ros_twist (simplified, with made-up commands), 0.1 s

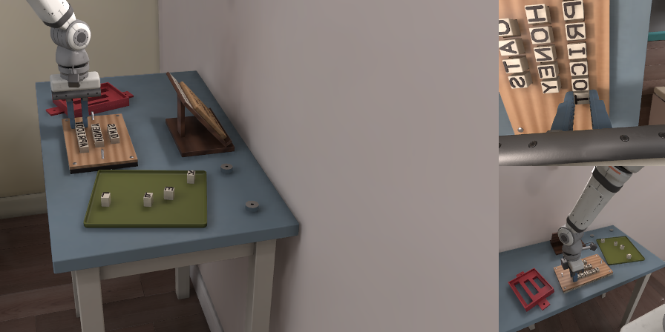R 425 238 896, 0 0 -100, -100 -2 0, 19. Base. Camera 368 -1226 1596, 28 82 -49, 95 -30 5

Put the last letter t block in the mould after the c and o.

twist: {linear: {x: 0.000, y: 0.000, z: 0.000}, angular: {x: 0.00, y: 0.00, z: 0.00}}
gripper: {position: 0.034}
cmd_vel: {linear: {x: 0.000, y: 0.000}, angular: {z: 0.00}}
